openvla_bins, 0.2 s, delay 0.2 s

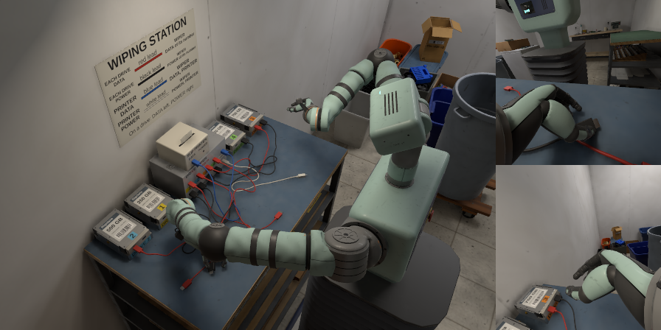R 161 -213 1467, -70 0 71, 57 -59 57, 7, tips 13 25 104, 13 54 105, 5 36 62. L -100 312 1249, 5 99 15, -100 6 -6, 21, tips 13 -16 104, 13 -62 105, 6 -36 62. Base. Camera 1132, 0 -70 -71

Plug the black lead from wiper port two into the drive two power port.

128 128 128 128 128 128 24 128 128 128 128 128 128 128 128 128 128 128 128 128 128 128 65 128 128 128 128 128 128 128 128 128 128 128 128
